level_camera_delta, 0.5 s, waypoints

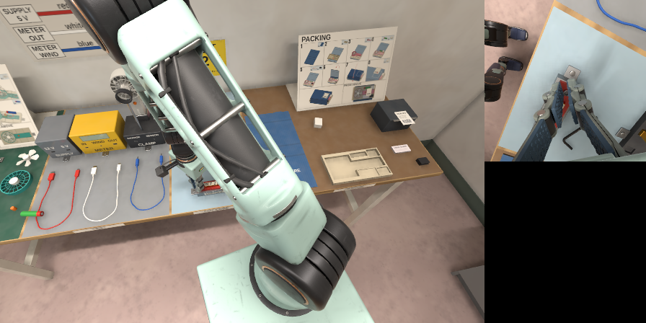R -151 701 375, -1 100 1, -78 -1 63, 10. Base. Camera 754, 0 83 56, 100 0 0

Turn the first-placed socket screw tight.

R498500507499630500490 B500500500
